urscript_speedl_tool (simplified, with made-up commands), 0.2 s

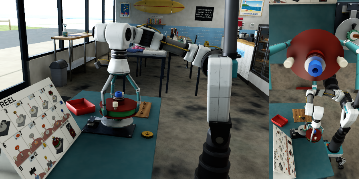R -51 347 862, 0 100 0, 63 0 78, 132, tips 0 -71 199, 62 38 199, -64 38 199. Base. Camera 540, 1 29 96, 100 -5 0

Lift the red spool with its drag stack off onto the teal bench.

speedl(in_tool([-0.037, -0.036, 0.238, 0.00, 0.00, 0.00]), a=5)
rq_move(84)
set_thumb([0.000, 0.000, 0.000])
set_index([0.000, 0.000, 0.000])
set_middle([0.000, 0.000, 0.000])
set_base([0.000, 0.000, 0.00])
